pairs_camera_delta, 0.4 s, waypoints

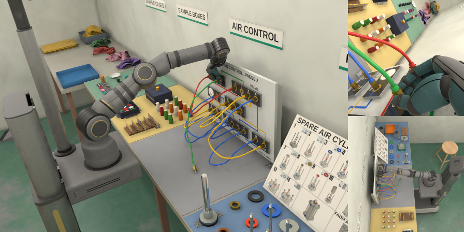R 193 -161 1507, 38 73 56, -45 -38 81, 7, tips 14 31 104, 19 51 105, 5 51 105. Base. Camera 881, -12 -87 -48

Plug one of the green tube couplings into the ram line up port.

rotation rx=+0.1 ry=+0.2 rz=-0.1 grip=+2 thumb thumb_x=+0 thumb_y=-1 thumb_z=+0 index index_x=+0 index_y=+1 index_z=+0 middle middle_x=+0 middle_y=+1 middle_z=+0 | base forward=+0 left=-1 turn_left=+0.0
